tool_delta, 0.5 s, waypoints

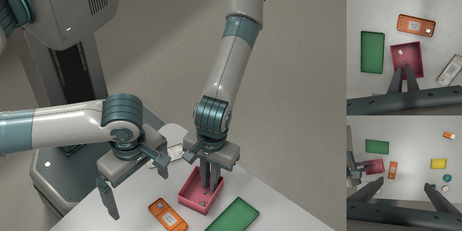R -142 1057 630, 0 100 0, -73 0 -69, 128. L 11 1255 765, -4 100 -8, -87 0 50, 12. Camera 1278, -5 78 62, 100 6 0

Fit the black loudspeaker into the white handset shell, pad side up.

R500500500500500500500 L496492500500497499493
